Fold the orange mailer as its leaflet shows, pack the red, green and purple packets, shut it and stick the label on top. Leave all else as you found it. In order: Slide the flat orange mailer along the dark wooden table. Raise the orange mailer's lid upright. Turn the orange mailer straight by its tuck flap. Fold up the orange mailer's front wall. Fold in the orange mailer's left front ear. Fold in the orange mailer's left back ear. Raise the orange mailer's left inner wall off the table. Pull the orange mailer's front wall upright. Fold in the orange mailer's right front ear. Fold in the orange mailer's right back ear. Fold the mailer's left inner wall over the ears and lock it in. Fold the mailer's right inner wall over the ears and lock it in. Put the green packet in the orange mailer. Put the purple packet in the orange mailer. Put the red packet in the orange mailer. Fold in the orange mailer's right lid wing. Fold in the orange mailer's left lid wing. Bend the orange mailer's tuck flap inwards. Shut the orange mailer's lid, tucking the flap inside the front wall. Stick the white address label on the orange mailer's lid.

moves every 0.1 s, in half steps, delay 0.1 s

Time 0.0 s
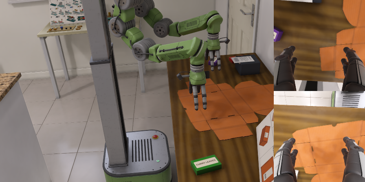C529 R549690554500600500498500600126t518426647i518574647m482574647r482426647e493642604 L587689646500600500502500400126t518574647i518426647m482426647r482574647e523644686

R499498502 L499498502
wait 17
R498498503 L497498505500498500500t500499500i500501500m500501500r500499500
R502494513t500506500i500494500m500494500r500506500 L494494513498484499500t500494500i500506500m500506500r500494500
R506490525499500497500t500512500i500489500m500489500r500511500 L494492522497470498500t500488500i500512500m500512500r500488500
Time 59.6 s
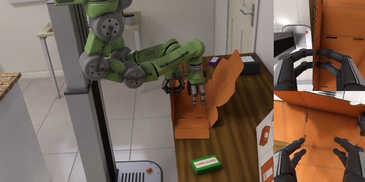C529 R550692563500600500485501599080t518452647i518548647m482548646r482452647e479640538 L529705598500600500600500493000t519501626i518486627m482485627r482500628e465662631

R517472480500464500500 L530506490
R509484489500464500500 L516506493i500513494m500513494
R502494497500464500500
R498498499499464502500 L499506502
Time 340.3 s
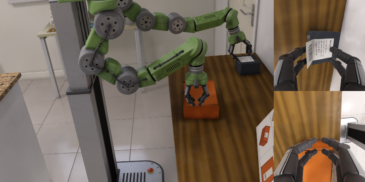C529 R546683538500600500401500513012t518486646i518514646m482514647r482486647e473646532 L631687660532595499595468498053t518534646i518465647m482465647r482535647e535626644

L491500499t500495500i500505500m500505500r500494500
L491500499t500495500i500505500m500505500r500494500
L491500499t500495500i500505500m500505500r500494500
L491500499t500495500i500505500m500505500r500494500
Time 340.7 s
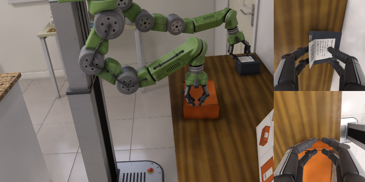C529 R546683538500600500401500513012t518486646i518514646m482514647r482486647e473646532 L630688660532595499595468498041t518528646i518471647m482471647r482528647e534627644

L491500499t500495500i500505500m500505500r500494500
L494500499t500495500i500505500m500505500r500494500
L491500499t500495500i500505500m500505500r500494500
L491500499t500496500i500505500m500505500r500494500
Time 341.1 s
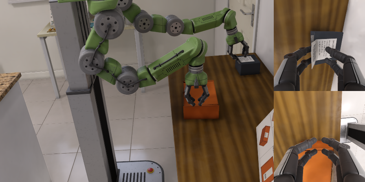C529 R546683538500600500401500513012t518486646i518514646m482514647r482486647e473646532 L629688660532595499595468498028t518522646i518477647m482477647r482521647e533628644

L491500499t500496500i500505500m500505500r500494500
L491500499t500496500i500505500m500505500r500494499
L491500499t500496500i500505500m500505500r500494499
L491500499t500496500i500505500m500505500r500494500
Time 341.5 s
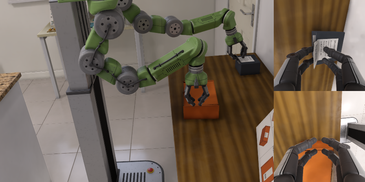C529 R546683538500600500401500513012t518486646i518514646m482514647r482486647e473646532 L627689660532595499595468498018t518516646i518483647m482483647r482514647e531630644

L491500499t500496500i500505500m500505500r500495500
L491500499t500496500i500505500m500505500r500495500
Lt500496500i500506500m500506500r500495500
Lt500496500i500506500m500506500r500495500
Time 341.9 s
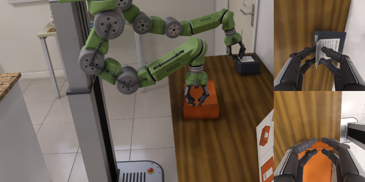C529 R546683538500600500401500513012t518486646i518514646m482514647r482486647e473646532 L626689660532595499595468498007t518511646i518488647m482488647r482508647e530631644

Lt500496500i500506500m500506500
Lt500496501i500505500m500505500r500499500
Lt500499500i500502499m500502499r500497499
Lt500493496i500513493m500513493r500485493
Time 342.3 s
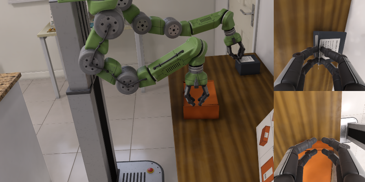C529 R546683538500600500401500513012t518486646i518514646m482514647r482486647e473646532 L626689660532595499595468498000t518507647i518493648m482493648r482507648e530631644

Lt500485490i500524485m500524485r500474484
L500496500t500479488i500531480m500531480r500467479
Li500529481
Lt500481489i500529482r500469480
